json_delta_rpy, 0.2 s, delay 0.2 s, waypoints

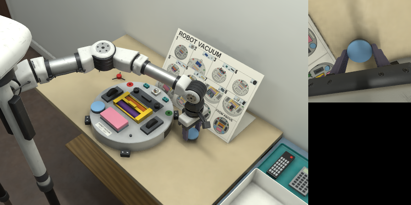R 476 -623 828, 0 -1 -100, -89 46 -1, 56. Base. Camera -394 -817 1906, 65 26 -72, 37 -93 0

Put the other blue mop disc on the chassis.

{"arm": {"position": {"x": -19.5, "y": 31.4, "z": 69.8}, "rotation": {"roll": 0.0, "pitch": 0.0, "yaw": 0.4}, "grip": 0.42}, "base": {"forward": 0.0, "left": 0.3, "turn_left": 0.0}}
